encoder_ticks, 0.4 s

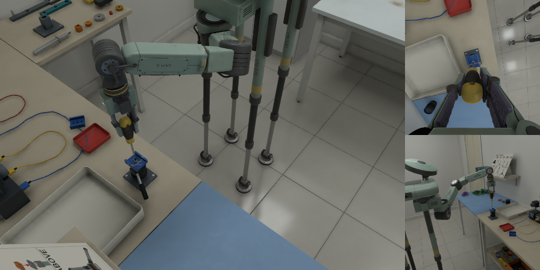R joints -55 116 78 79 66 106 75, 751 100 261, 1 0 -100, -96 26 -1, 31. Torso joints 612. Base. Camera 1116 716 1025, -48 -43 -76, -65 76 -1
1421,3366,2930,2945,2802,3251,2906,31,612,0,0,2048

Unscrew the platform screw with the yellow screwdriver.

1411,3401,2972,2946,2762,3218,2302,0,610,0,0,2048
